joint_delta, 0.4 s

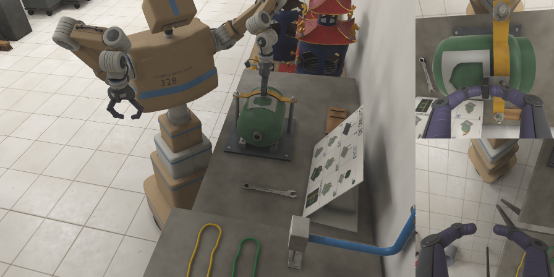R joints 162 29 -139 101 -81 56 85, 336 -326 334, -4 0 -100, 60 80 -2, 26, tips 0 -21 130, 0 21 131. L joints 144 33 -123 111 -72 37 117, 372 266 251, 5 -2 -100, -71 70 -5, 6, tips 0 13 130, 0 -10 131. Torso joints 457. Base. Camera 1346 -518 1066, -67 34 -65, 49 87 -6

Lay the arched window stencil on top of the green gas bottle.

R500500500500500500500499t500500500i500500500 L500501500501500500495503t500503500i500498500 B500500500
